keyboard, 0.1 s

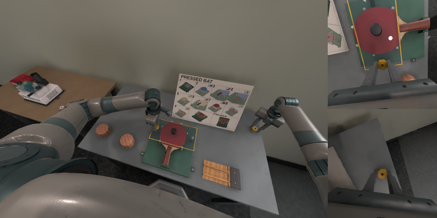R 620 724 391, 0 100 0, 71 0 -71, 35. L -51 653 369, 0 100 0, -31 0 -95, 35. Base. Camera 1564, 0 79 61, 100 0 0

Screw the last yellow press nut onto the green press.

R> a2 r18 s1 q1 x10 L> x10
